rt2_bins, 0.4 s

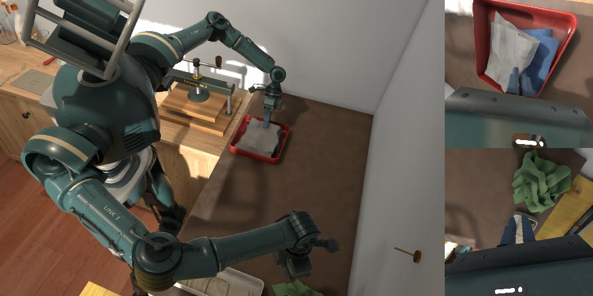R 579 -166 171, -1 0 -100, 53 -85 0, 14. L 384 446 56, 0 -49 -87, 3 87 -48, 4. Base. Camera 529 -540 1017, -21 63 -75, 95 33 1

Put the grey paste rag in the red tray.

0 128 128 128 128 128 128 223 128 129 120 114 129 128 234 128 128 128
